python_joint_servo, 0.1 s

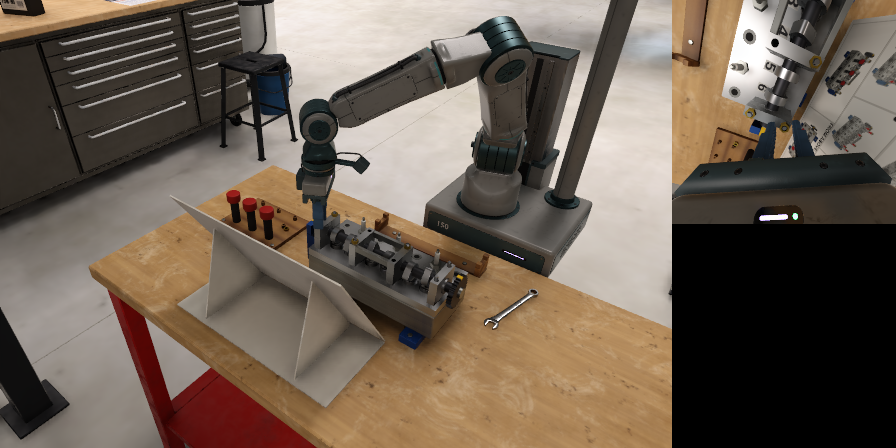R joints -19 35 -56 97 31 65 15, 538 -180 173, 0 -1 -100, 87 50 -1, 23. Torso joints 502. Base. Camera 1190 402 783, -63 -52 -58, -64 77 0
arm.servo_j([-0.324, 0.607, -0.970, 1.686, 0.536, 1.139, 0.257])
arm.gripper.move(0.023)
torso.move(0.502)
base.move(0.000, 0.000, 0.000)

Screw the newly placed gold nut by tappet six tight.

arm.servo_j([-0.261, 0.560, -0.859, 1.687, 0.459, 1.106, -0.187])
